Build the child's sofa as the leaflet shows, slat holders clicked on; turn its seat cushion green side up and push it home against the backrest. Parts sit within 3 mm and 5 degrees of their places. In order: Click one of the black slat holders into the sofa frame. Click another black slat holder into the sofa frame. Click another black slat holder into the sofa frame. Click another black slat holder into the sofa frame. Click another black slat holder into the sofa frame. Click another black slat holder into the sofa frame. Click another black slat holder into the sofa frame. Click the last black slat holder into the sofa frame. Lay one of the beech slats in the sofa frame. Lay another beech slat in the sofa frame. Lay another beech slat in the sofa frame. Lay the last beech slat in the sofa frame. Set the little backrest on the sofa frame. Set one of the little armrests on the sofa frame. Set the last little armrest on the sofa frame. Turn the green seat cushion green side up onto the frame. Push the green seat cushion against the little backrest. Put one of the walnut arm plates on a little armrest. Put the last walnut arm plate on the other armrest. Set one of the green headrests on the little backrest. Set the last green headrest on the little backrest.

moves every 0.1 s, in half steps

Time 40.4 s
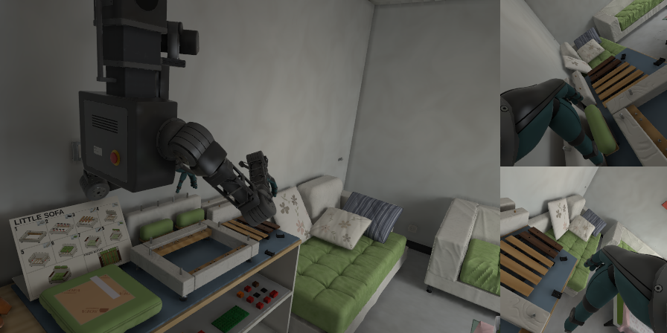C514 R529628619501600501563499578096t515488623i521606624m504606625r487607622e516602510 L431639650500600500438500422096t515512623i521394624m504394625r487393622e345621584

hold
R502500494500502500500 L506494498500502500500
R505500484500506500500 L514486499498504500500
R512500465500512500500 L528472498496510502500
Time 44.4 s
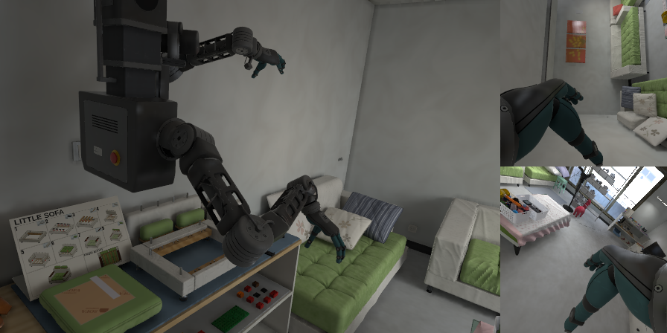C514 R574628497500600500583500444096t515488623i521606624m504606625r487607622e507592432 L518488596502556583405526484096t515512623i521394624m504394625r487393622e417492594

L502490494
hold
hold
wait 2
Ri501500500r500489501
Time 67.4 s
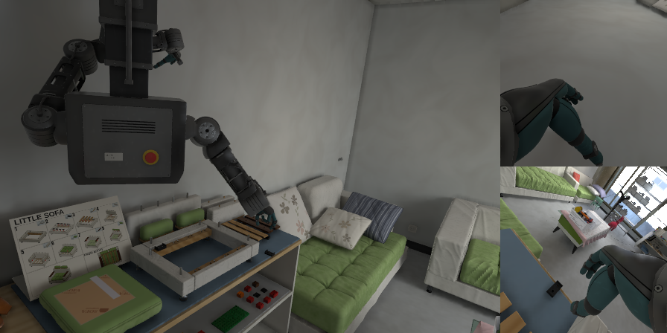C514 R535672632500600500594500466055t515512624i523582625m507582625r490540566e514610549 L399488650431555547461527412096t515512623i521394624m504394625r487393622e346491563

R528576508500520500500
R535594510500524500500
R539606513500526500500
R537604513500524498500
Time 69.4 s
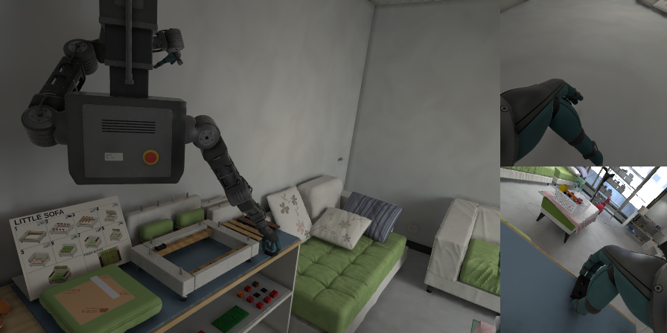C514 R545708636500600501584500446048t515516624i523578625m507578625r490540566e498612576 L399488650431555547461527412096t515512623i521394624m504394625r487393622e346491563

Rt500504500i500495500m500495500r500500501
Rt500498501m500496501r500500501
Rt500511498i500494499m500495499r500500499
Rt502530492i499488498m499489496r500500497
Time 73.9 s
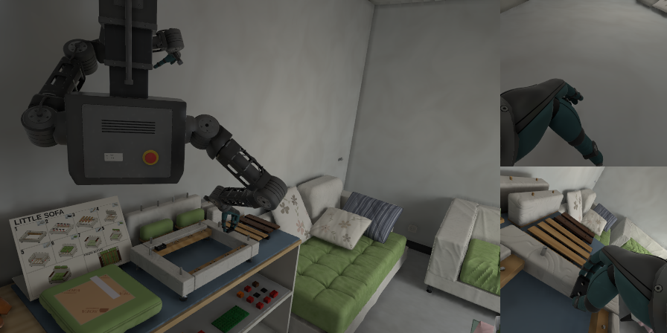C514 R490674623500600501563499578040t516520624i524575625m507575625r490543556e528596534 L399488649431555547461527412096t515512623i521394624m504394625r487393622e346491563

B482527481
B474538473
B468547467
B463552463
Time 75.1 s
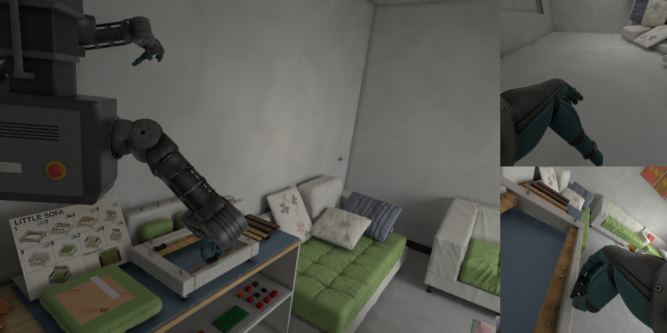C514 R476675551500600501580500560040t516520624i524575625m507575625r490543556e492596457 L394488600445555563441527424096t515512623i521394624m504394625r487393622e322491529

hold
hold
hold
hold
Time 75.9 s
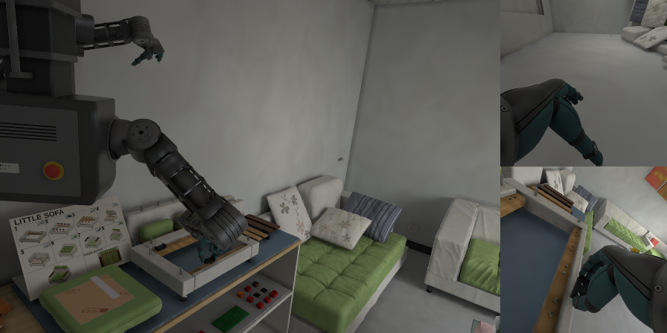C514 R473674551500600501575500566040t516520624i524575625m507575625r490543556e492595456 L394488599445555563440527424096t515512623i521394624m504394625r487393622e322491529

R454502497498466500500
R462508497500472500500
R474514498500482500500
R486510499500492500500
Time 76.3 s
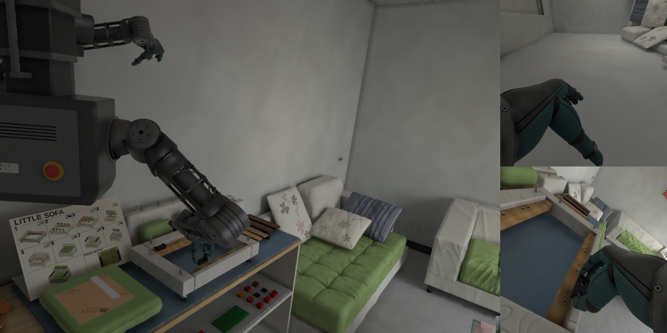C514 R466676550500600500563500578040t516520624i524575625m507575625r490543556e493594457 L394488599445555563440527424096t515512623i521394624m504394625r487393622e322491529

R494504502
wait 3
R502500500
hold
R502500502
hold
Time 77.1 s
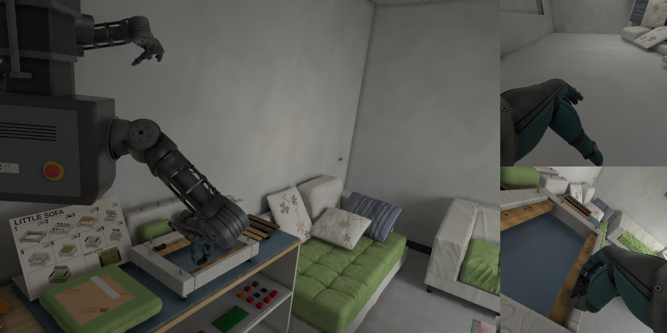C514 R466676551500600500563500578040t516520624i524575625m507575625r490543556e493594457 L394488599445555563440527424096t515512623i521394624m504394625r487393622e322491529

hold
hold
R496504498
R492510495502498502500
R486518493
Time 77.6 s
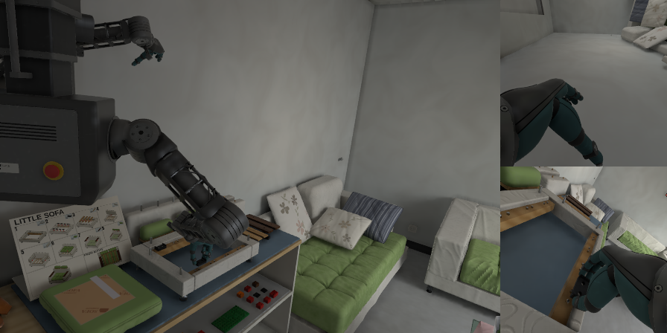C514 R465678550500600501562500579040t516520624i524575625m507575625r490543556e492595457 L394488599445555563440527424096t515512623i521394624m504394625r487393622e322491529

R486522493e492510499
R486524497502500502500
R492524497
R496526498
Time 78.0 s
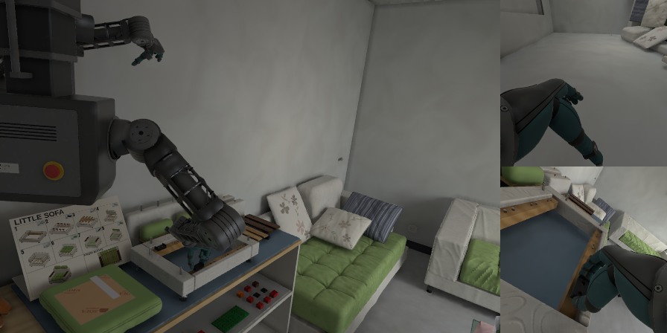C514 R463683549499600501562500579040t516520624i524575625m507575625r490543556e490597456 L394488599445555563440527424096t515512623i521394624m504394625r487393622e322491529

R498524498
R500520500
R500520498
R500522496t504530491i498484496
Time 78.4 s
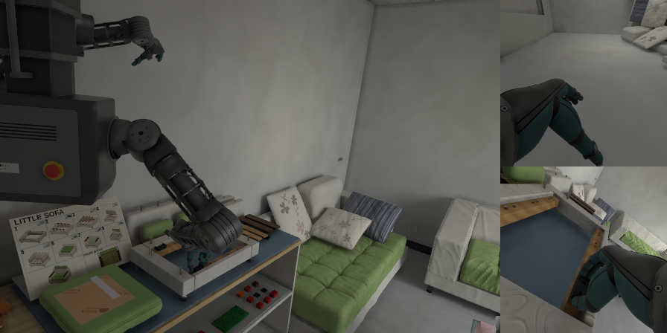C514 R463685550499600502562499579040t516519624i524575625m507574624r490543556e488599456 L394488599445555563440527424096t515512623i521394624m504394625r487393622e322491529

R500520496
Rt504532490
Rt504534489m499486496
Rt504535489i499484497
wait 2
R498508496t502519496i499491498m500493498
R498502496t500499500i499500500m500499500
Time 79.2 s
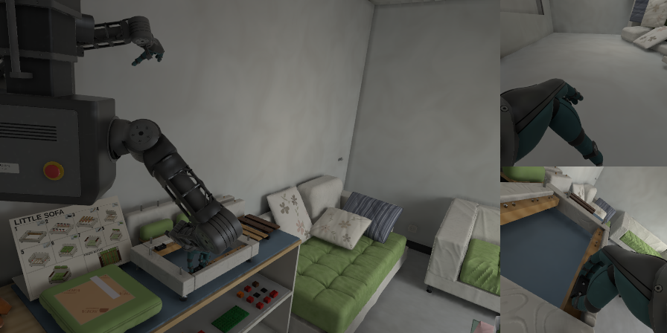C514 R463686550499600502562499579040t516519624i523574625m506574624r490543556e488599456 L394488599445555563440527424096t515512623i521394624m504394625r487393622e322491529

Rt500498500i500502500m500502500
Rt500496500i500504500m500503500
Rt500492500i500507500m500507500r500499502
Ri500507500m500508501r500498506
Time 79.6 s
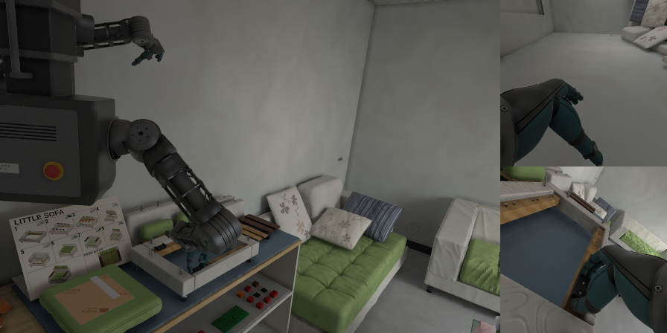C514 R463686550499600502562500579049t516515624i523579625m506579624r490543556e488599456 L394488599445555563440527424096t515512623i521394624m504394625r487393622e322491529

Rt499495500r500497507
Rt499499500i501504500m500502501r500498506
Rt499501500i501499500r500499504
R500492500i500498500r500500503
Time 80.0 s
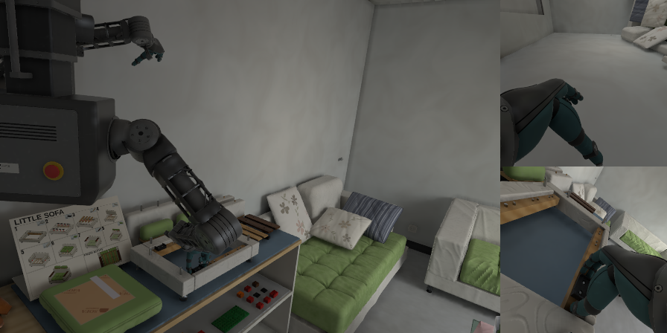C514 R463686550499600502562499579058t515511624i524585625m506583625r490540564e488599456 L394488599445555563440527424096t515512623i521394624m504394625r487393622e322491529

R500476500t500501500
R503462510m500499500e520482507
R508454527e521484519
R512460553t500498500i500501500m500501500e516496535
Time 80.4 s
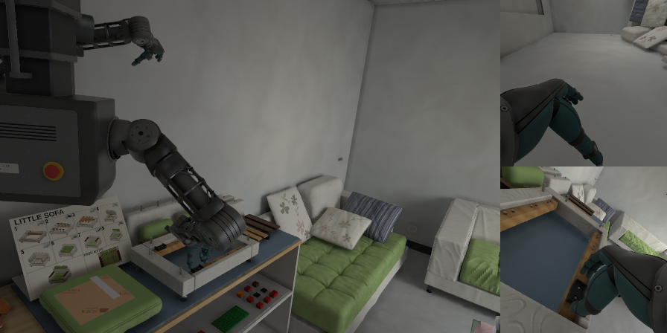C514 R463680551499600502562500579056t515512624i523582625m506583625r490540566e491596457 L394488599445555563440527424096t515512623i521394624m504394625r487393622e322492529

R517476577m500501500e503514550
R518490583e496522556
R515496571
R511498543
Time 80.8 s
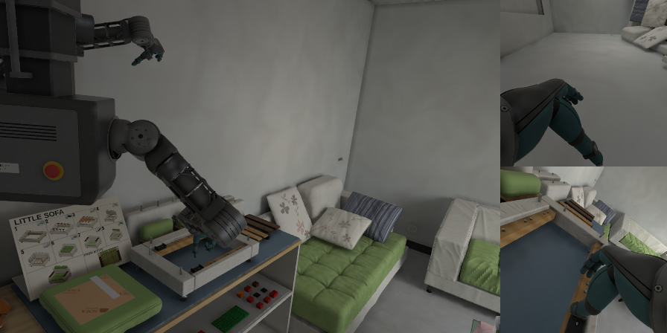C514 R466676566499600501562500579059t515510624i523583625m506584625r490540566e491600468 L394488599445555563440527424096t515512623i521394624m504394625r487393622e322491529

R505500518
hold
hold
R500500500
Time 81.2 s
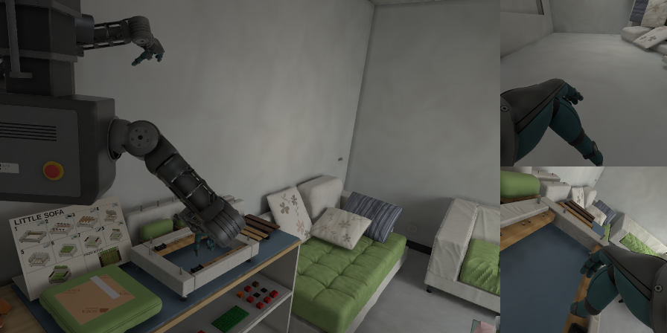C514 R467676569499600501562500579059t515510624i523583625m506584625r490540566e490601469 L394488599445555563440527424096t515512623i521394624m504394625r487393622e322491529

B501499500
B503497501
B508492503
B514487505
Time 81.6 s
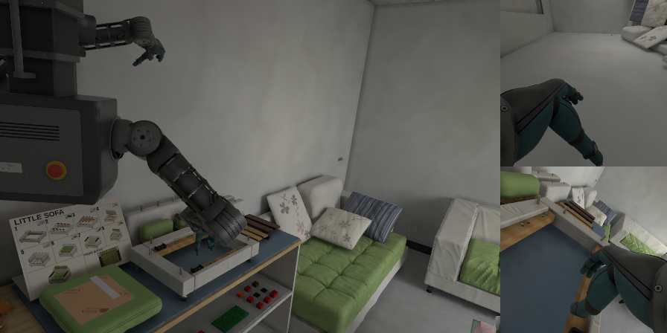C514 R468677571499600501561500579059t515510624i523583625m506584625r490540566e492601471 L395488601445555563441527424096t515512623i521394624m504394625r487393622e323491530

B521481507
B527476509
B532470511
B536465513
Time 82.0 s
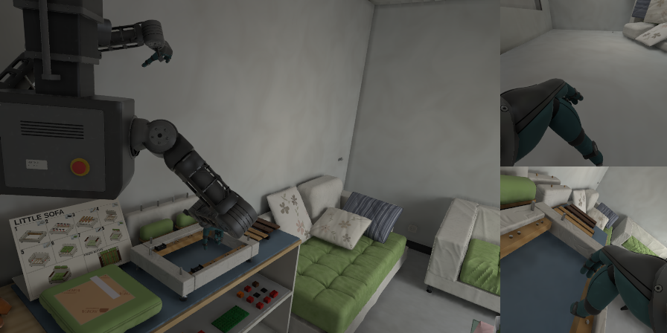C514 R475676585499600502559500580059t515510624i523583625m506584625r490540566e500601484 L401488614443555561443527423096t515512623i521394624m504394625r487393622e330491539

B540460515
B544456516
B547453517
B550449518
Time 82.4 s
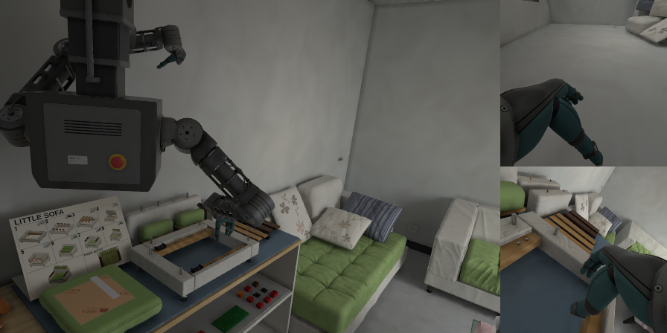C514 R486676609499600501556499583059t515510624i523583625m506584625r490540566e515601508 L411488635440555559446527420096t515512623i521394624m504394625r487393622e342491556

B551446519
B551444519
B551443519
B551442519
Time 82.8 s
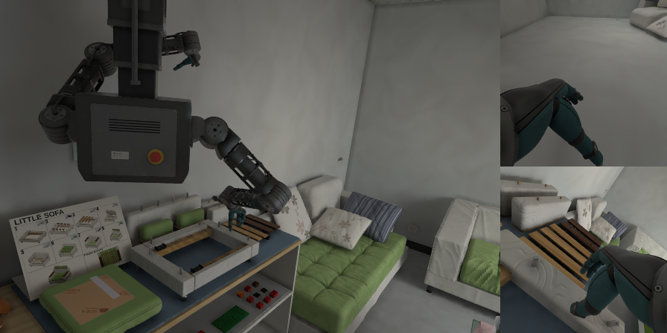C514 R499676638499600501551500586059t515510624i523583625m506584625r490540566e533601539 L423488659437555555451527417096t515512623i521394624m504394625r487393622e358491577

B549442519
B547443519
B545444518
B542446517
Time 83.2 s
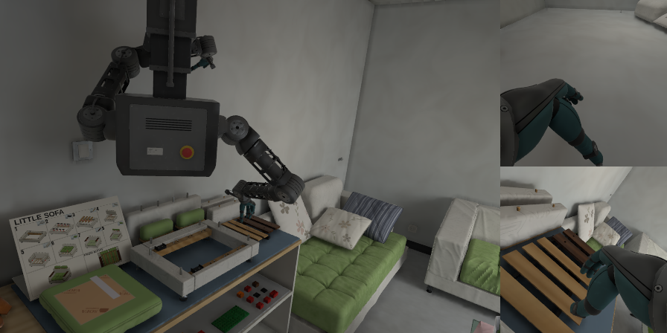C514 R510676662499600501547500588059t515510624i523583625m506584625r490540566e550601568 L433488680435555552455527415096t515512623i521394624m504394625r487393622e374491597

B538450516
B534454515
B530458514
B526463512
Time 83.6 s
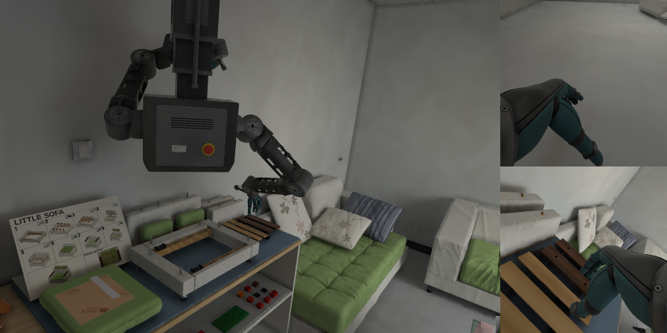C514 R521676686499600501543500590059t515510624i523583625m506584625r490540566e564601592 L443488700432555549459527413096t515512623i521394624m504394625r487393622e387491613

B522469510
B517475507
B513482505
B508489503
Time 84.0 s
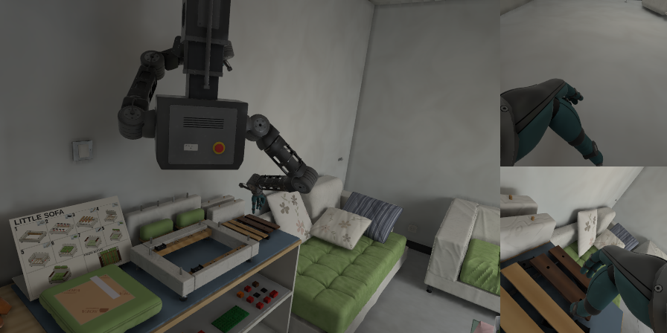C514 R525676697499600501541500591059t515510624i523583625m506584625r490540566e571601605 L447488709431555548460527412096t515512623i521394624m504394625r487393622e394491622

hold
hold
hold
hold
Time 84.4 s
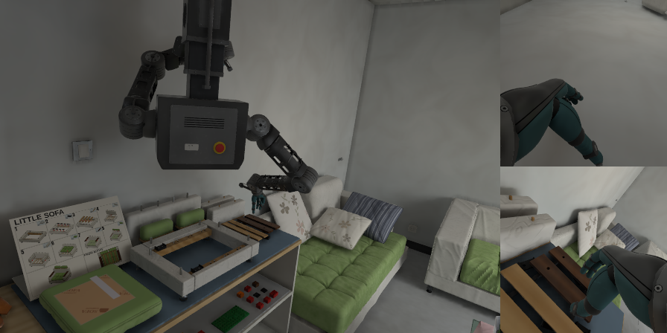C514 R525676697498600501541500591059t515510624i523583625m506584625r490540566e572601606 L447488709431555548461527412096t515512623i521394624m504394625r487393622e394491623

hold
hold
R500504502500502500500
R501524514500510500500
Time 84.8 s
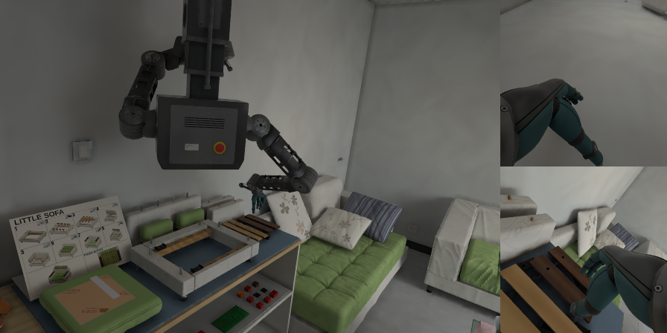C514 R526677698498600501542500591059t515510624i523583625m506584625r490540566e572601606 L447488709431555548460527412096t515512623i521394624m504394625r487393622e394491623

R502548528498518498500
R499574542498528498500
R501584548498532498500
R498578536500526498500
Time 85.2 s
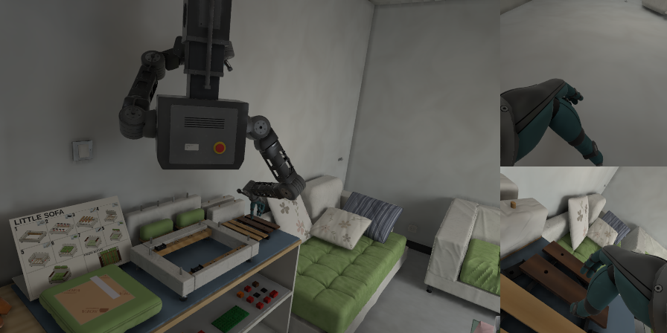C514 R526691706499600500558501581059t515510624i523583625m506584625r490540566e559612611 L447488709431555548461527412096t515512623i521394624m504394625r487393622e395491623

R499560522500516498500
R501534508
R502512504
hold
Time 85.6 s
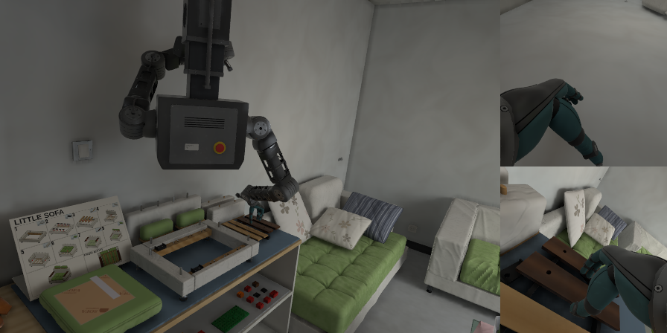C514 R526697708500600500562500578059t515510624i523583625m506584625r490540566e552616613 L447488709431555548460527412096t515512623i521394624m504394625r487393622e394491623

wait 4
R500500498
hold
hold
hold
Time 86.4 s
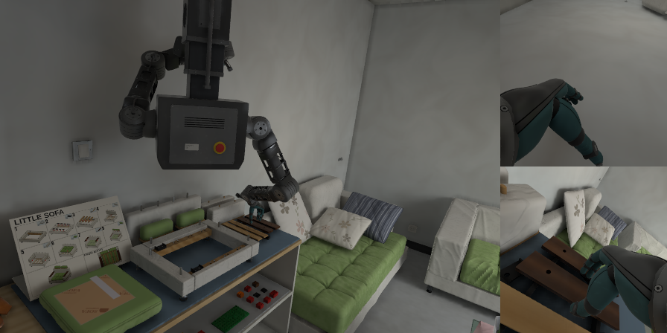C514 R526697708500600500562500578059t515510624i523583625m506584625r490540566e553616613 L447488709431555548460527412096t515512623i521394624m504394625r487393622e394491623

R500516500
R500530498500502500500e489504507
R498536498
R498528500
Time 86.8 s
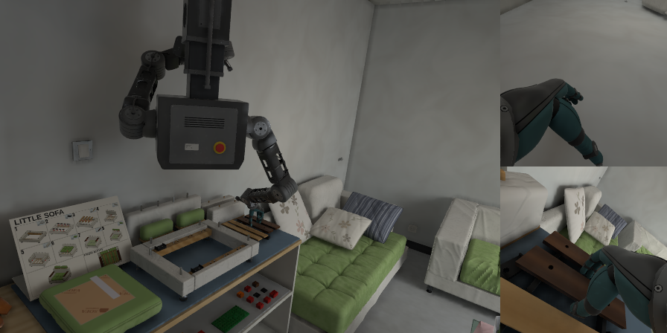C514 R526703707500600500563500578059t515510624i523583625m506584625r490540566e551616614 L447488709431555548460527412096t515512623i521394624m504394625r487393622e394491623

R498516500
R498506500
hold
Rt500505500i500495500m500495500
hold
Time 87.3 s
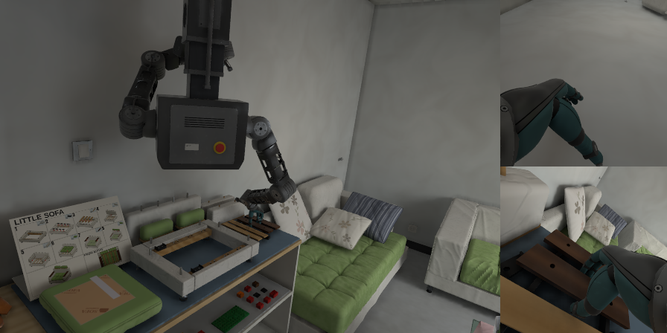C514 R526704708500600500563499578057t515510624i523583625m506583625r490540566e550617614 L447488709431555548460527412096t515512623i521394624m504394625r487393622e394491623

Rt500505500i500495500
Rt500504500i500495500m500495500
R500502498t500504500i500495500m501500500
Rt500499500i501500500
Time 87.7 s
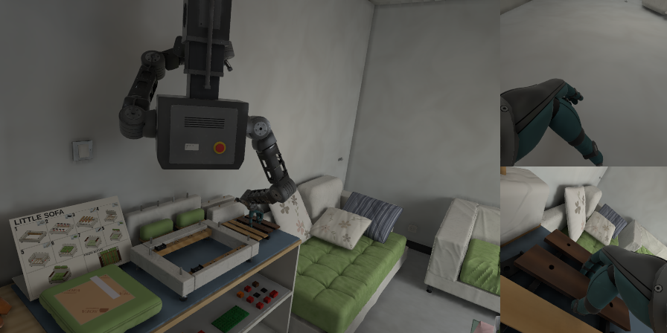C514 R526704707500600500563500578048t515515624i523578625m506578625r490540566e550617614 L447488709431555548460527412096t515512623i521394624m504394625r487393622e394491623

Rt501515498i500494499m500493498r500500499
Rt503531493i499486498m499485496r500500497
Rt504542486i498479495m499479493
Rt504540487r500500497
Ri498479495m499479494r500500497
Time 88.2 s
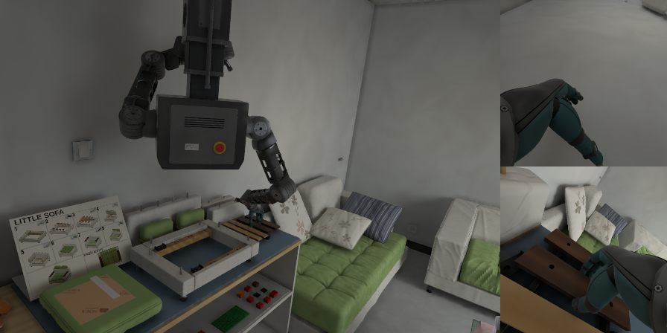C514 R526704707500600500563500578044t515518624i524576625m506577625r490540563e550617614 L447488709431555548461527412096t515512623i521394624m504394625r487393622e394491623

Rt503536489i498480496m499481495
Rt503532491i498483497m499484496r500500497
Rt502527493i498486497m500486496r500501497
R500496500t502520496i499490499m500490498
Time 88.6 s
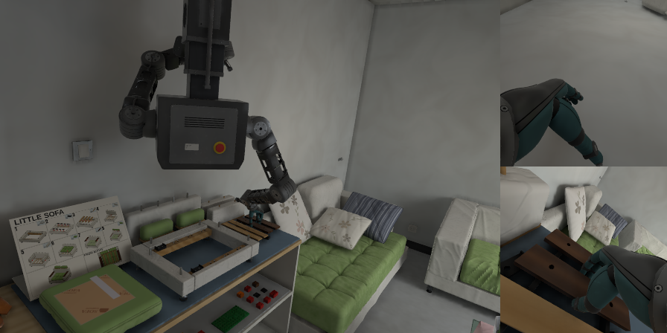C514 R526704707500600500563500578044t515517625i524576625m506576625r490540559e550617614 L447488709431555548460527412096t515512623i521394624m504394625r487393622e394491623

R502486500t501516497i499491499m500491498r500501498
R504472504t501515497i499492499m500492498r500501498
R509460513t501514498i499492499m500492498
R520460527t501517497i499491499m500491498r500501499
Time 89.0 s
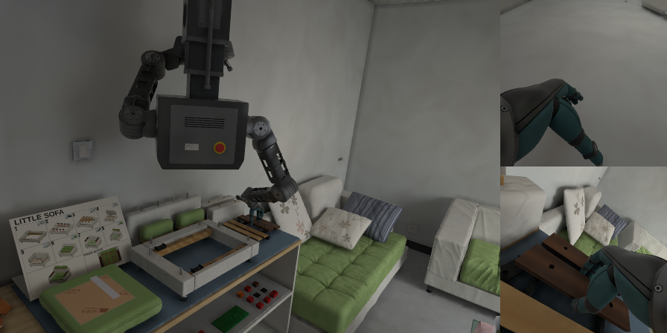C514 R527700708500600500563500578045t515516624i523577626m506577625r490542556e552616614 L447488709431555548460527412096t515512623i521394624m504394625r487393622e394491623

R537472547t502522495i499488498m500489497r500501499
R546488557t502525495i499488498m499488497
R546504557
R535516544i499487498
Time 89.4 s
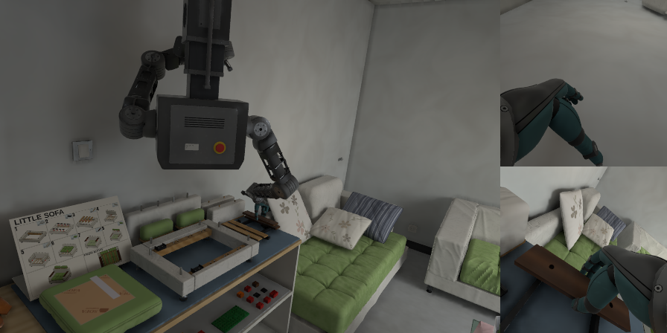C514 R535696718500600500563500578045t515517624i524576626m506576625r490543556e553614620 L447488709431555548460527412096t515512623i521394624m504394625r487393622e394491623

R520524527
R507524511
R502520502
hold
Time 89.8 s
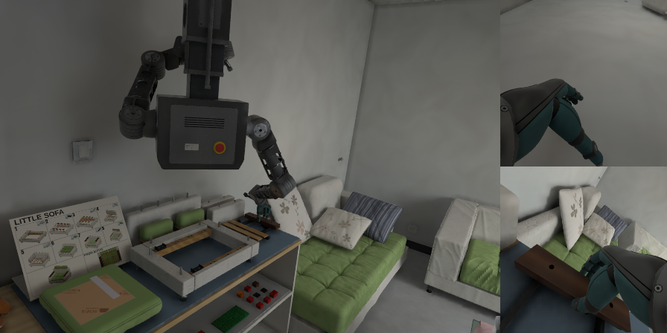C514 R537701722500600500563500578045t515517624i524576626m506576625r490543556e550615623 L447488709431555548461527412096t515512623i521394624m504394625r487393622e394491623

R500504500t501523495i499489498m500489497
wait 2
Rt501512498i500494499m500495499
R500502498t501500500i500500501m499500500
Rt500498500i500502500m500502500
Rt500496500i500504500m500504500
Rt500495500i500505499m500505500r500499502
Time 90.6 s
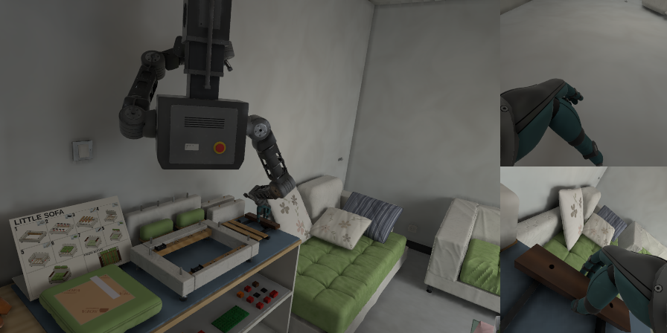C514 R537701722500600500563500578050t515514624i524578626m506578625r490543556e550615623 L447488709431555548460527412096t515512623i521394624m504394625r487393622e394491623

R500500500t500497500m500504500r500499505
Rt500499500r500499505
Rr500499505
Rm501500500r500499505
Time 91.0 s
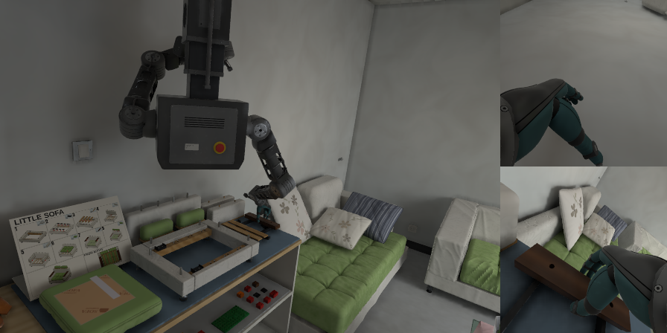C514 R537701722500600500563500578056t515511624i524582625m506582625r490541561e550615623 L447488709431555548461527412096t515512623i521394624m504394625r487393622e394491623

Rr500499505
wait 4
R498500500
hold
hold
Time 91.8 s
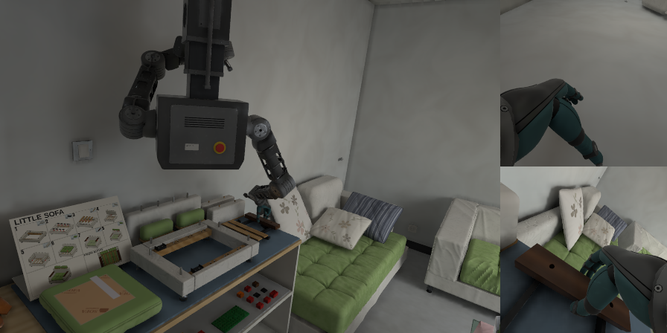C514 R537701722500600500563500578056t515511624i524582625m507582625r490540566e550615623 L447488709431555548460527412096t515512623i521394624m504394625r487393622e394491623

R500488500
R498474498e520490497
R491462487
R480460475t500505500i500495500m500495500
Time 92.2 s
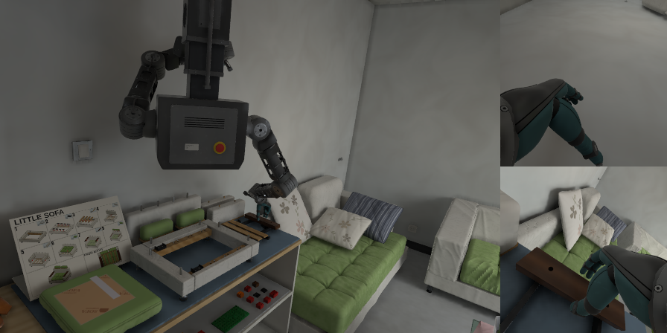C514 R537697721500600500563500578056t515511624i524582625m507582625r490540566e553613623 L447488709431555548461527412096t515512623i521394624m504394625r487393622e394491623

R461470453t500510499m500495499
R448486436t500504500m500496500
R437500422t501513499i499494500m500494499r500500499
R435510419t500498500i500499500m500500501r500500501
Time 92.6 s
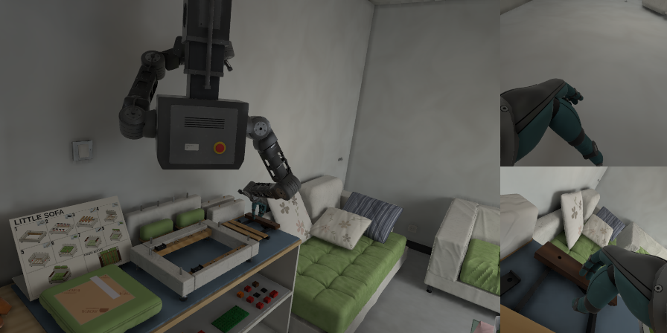C514 R527693709500600500563500578043t515519624i524577625m507577625r490540566e555614614 L447488709431555548460527412096t515512623i521394624m504394625r487393622e394491623

R441518428m500501500
R450522441r500500501
R467522460e491508483
R482520477
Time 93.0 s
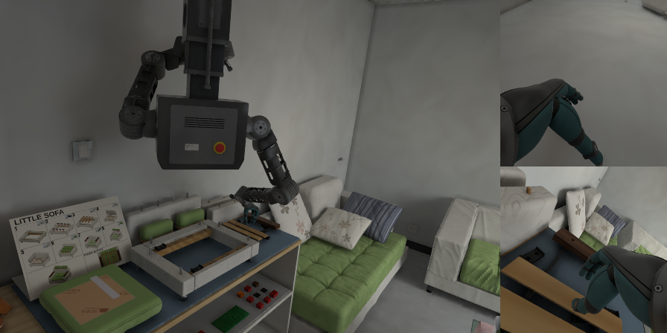C514 R517697697500600500563500578046t515517624i524577625m507577625r490540566e552617607 L447488709431555548461527412096t515512623i521394624m504394625r487393622e394491623

R496512494
hold
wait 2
R500500500
R500502500
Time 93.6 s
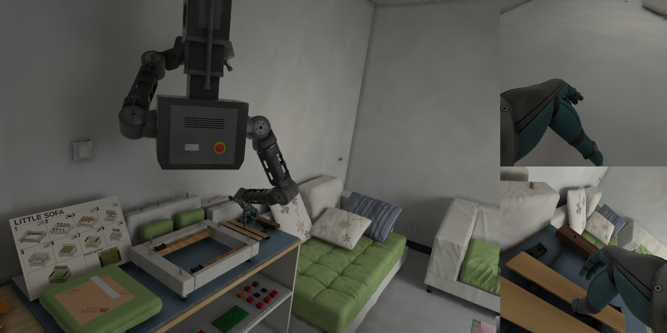C514 R516699696500600500563500578046t515516624i524577625m507578625r490540566e552617607 L447488709431555548460527412096t515512623i521394624m504394625r487393622e395492623

R498512498500498500500
R496522496
R496524496
R500520498
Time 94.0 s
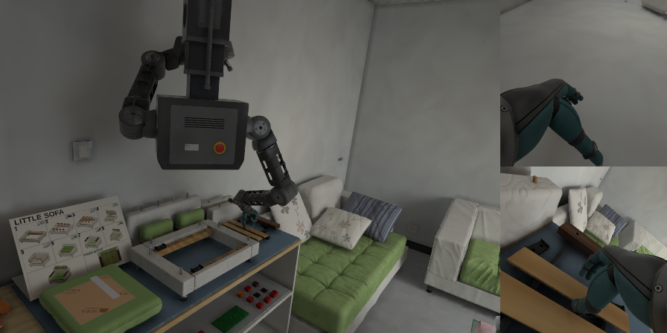C514 R516702695500600500562500578046t515516624i524577625m507578625r490540566e550618607 L447488709431555548460527412096t515512623i521394624m504394625r487393622e395492623

R504512504
R509506509
R506506506
R500510500
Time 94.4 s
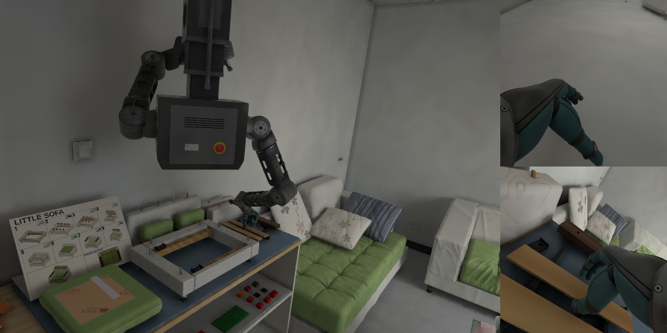C514 R517704696500600500562500578046t515516624i524577625m507578625r490540566e550618608 L447488709431555548461527412096t515512623i521394624m504394625r487393622e394492623

R496510496
hold
R500500500
Rt500506500i500495500m500494500
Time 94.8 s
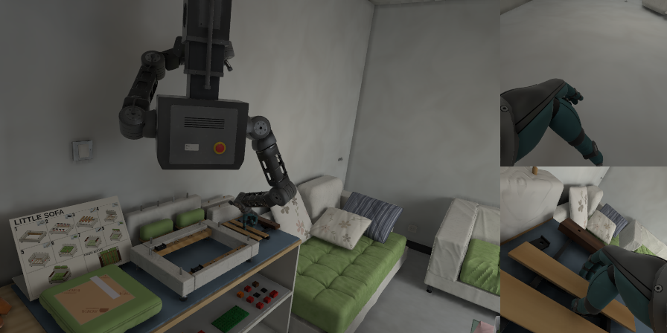C514 R517705696500600500562500578046t515516624i524577625m507578625r490540566e549619608 L447488709431555548461527412096t515512623i521394624m504394625r487393622e395492623

Rt500510500m500490500
Rt500505500i500495500m500495500
Rt500504500i500495500m500495500
Rt500498500i500495500m500501500
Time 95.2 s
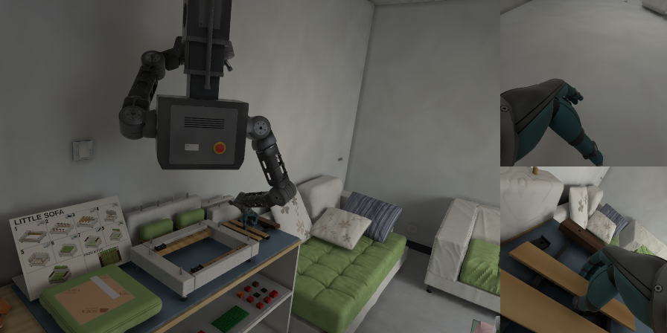C514 R517705696500600500562500578036t515521624i524571625m507571626r490540566e549619608 L447488709431555548460527412096t515512623i521394624m504394625r487393622e395492623

Rt500507499i500497500m500496499r500500499
Rt502524494i499491498m499489496r500500497
Rt504539486i498484495m499482493
Rt504540484i498481494m499481492r500500497
Rt504538485i498480494m499480492r500500497
